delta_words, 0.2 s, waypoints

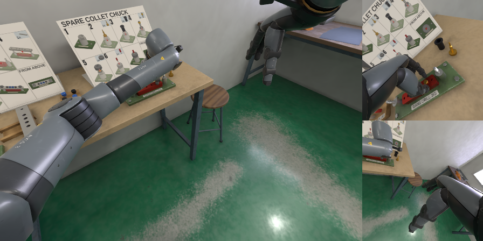R 190 186 357, 0 100 0, 7 0 100, 96, tips 17 -13 122, 29 106 123, 6 107 125, -18 107 121. L -122 404 641, 1 100 -2, 61 -3 -79, 9, tips 16 -28 124, 25 -64 125, 6 -44 74, -13 -40 66. Base. Camera 455, 0 73 69, 100 0 0

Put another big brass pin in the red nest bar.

R right 1 L left 20 up 39 away 15 open 1t500501500i499500500m500500501r500500501 B500500500
